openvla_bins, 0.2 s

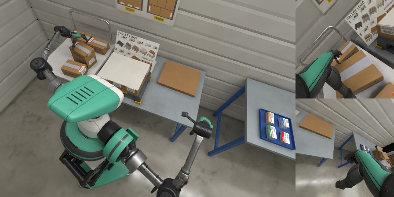R 272 165 864, -11 51 85, 70 -57 43, 80, tips 15 -1 125, 21 94 126, 4 94 125, -13 95 122, -27 96 107. L -582 -462 1322, -10 51 86, -53 70 -48, 96, tips 15 29 113, 21 -122 114, 4 -122 115, -12 -123 111, -29 -118 91. Base. Camera 1160, 11 -51 -85

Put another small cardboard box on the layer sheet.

128 128 128 128 128 128 213 128 128 128 128 128 128 128 128 128 128 128 128 128 128 128 126 138 145 128 127 128 255 129 127 129 128 131 131 128 131 130 128 131 130 128 131 132 128 128 128
